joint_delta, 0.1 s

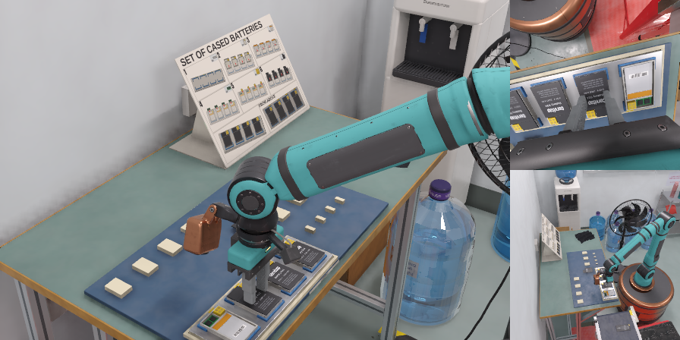R joints -20 -5 126 0 60 21, 514 168 56, 0 1 -100, 1 100 1, 30. Camera 34 904 863, 47 -71 -53, -84 -55 0

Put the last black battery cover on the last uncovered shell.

R500499499500502500500
